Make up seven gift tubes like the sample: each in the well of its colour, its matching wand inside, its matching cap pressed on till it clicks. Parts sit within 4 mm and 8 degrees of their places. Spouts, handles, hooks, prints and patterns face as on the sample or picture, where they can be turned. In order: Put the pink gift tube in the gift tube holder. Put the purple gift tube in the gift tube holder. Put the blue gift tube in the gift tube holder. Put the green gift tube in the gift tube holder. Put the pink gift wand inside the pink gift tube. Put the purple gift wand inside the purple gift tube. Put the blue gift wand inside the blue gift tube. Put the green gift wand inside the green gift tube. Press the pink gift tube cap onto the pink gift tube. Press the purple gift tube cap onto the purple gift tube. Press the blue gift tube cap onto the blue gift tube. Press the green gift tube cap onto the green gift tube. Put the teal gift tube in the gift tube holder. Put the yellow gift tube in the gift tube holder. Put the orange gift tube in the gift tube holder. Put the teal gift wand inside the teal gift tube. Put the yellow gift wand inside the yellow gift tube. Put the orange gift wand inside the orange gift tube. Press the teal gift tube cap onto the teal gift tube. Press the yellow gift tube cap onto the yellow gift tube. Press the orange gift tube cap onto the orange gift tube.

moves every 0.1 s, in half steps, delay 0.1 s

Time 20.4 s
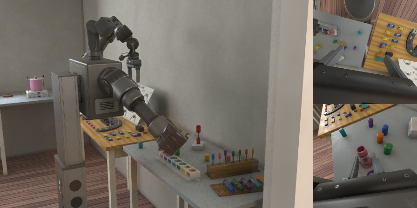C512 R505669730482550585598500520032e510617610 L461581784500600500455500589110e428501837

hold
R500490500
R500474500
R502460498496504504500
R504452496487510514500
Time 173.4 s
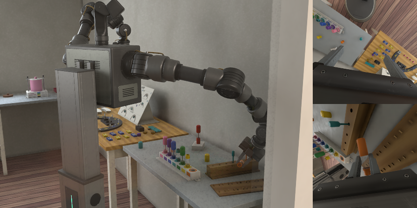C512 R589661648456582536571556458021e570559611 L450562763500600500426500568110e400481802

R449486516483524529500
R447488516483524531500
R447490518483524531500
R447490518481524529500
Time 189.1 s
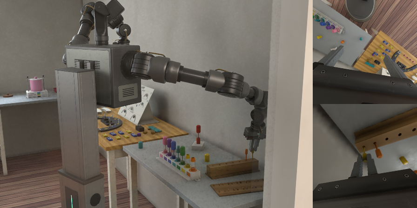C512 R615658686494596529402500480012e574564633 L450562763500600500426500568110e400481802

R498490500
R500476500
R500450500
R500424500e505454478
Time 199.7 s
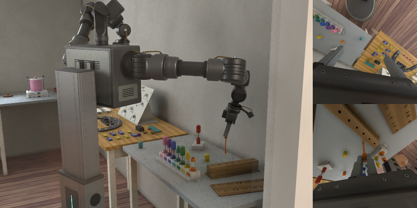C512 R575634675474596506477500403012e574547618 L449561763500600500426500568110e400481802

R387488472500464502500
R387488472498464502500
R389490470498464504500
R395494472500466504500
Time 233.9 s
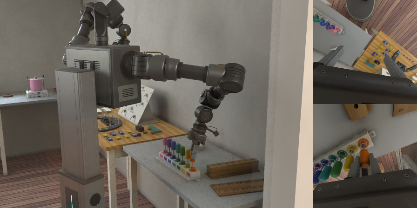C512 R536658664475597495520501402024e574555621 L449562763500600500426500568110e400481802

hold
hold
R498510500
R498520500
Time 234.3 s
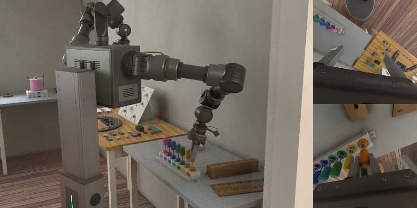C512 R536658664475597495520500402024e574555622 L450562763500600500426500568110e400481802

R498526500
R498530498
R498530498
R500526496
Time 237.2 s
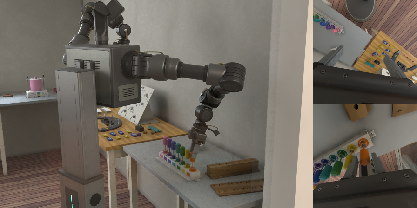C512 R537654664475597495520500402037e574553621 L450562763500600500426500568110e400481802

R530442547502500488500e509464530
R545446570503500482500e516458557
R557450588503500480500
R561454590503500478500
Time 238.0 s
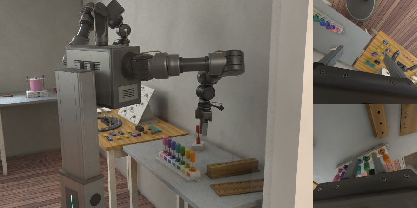C512 R553636690496600499520500402037e577541640 L449562764500600500426500568110e400482802

R513504517
hold
hold
hold
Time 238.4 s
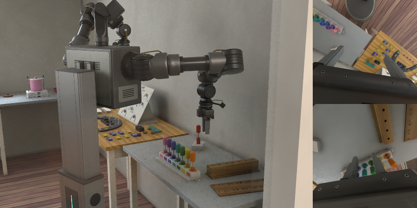C512 R557636695500600500520500402037e577541644 L450562764500600500426500568110e400482802

R498500500
hold
hold
hold
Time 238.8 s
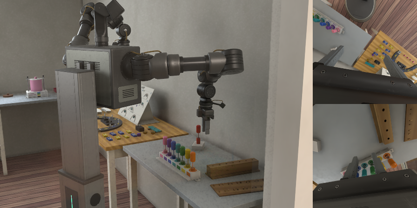C512 R556636695500600500520500402037e577541644 L449562763500600500426500568110e400482802

R498500500
hold
hold
hold
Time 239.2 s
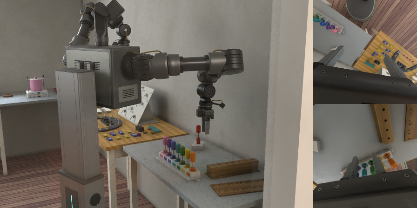C512 R556636695500600500520500402037e577541645 L450562763500600500426500568110e400482802

hold
hold
hold
R500500500
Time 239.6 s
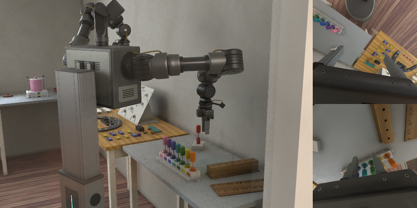C512 R556636695500600500520500402037e577541645 L450562763500600500426500568110e400482802

hold
hold
hold
hold
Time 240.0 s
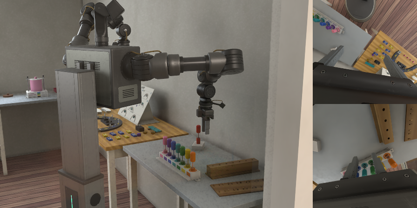C512 R556636695500600500520500402037e577541645 L450562763500600500426500568110e400482802

done
